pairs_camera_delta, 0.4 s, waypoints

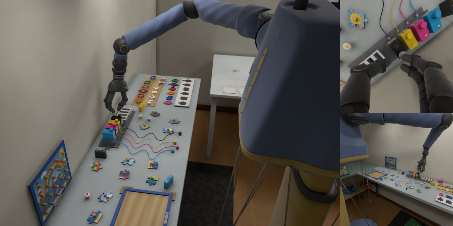R -309 -27 1764, -16 91 40, -73 16 -66, 24, tips 0 -24 176, 15 22 176, -15 22 179. Base. Camera 1842, 1 -85 -53

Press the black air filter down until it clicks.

position x=+5 y=+15 z=+11 rotation rx=+0.5 ry=+0.3 rz=-0.4 grip=+1 thumb thumb_x=+0 thumb_y=+1 thumb_z=+0 index index_x=+0 index_y=+1 index_z=+3 middle middle_x=+0 middle_y=+0 middle_z=+0 | base forward=+0 left=+0 turn_left=+0.0
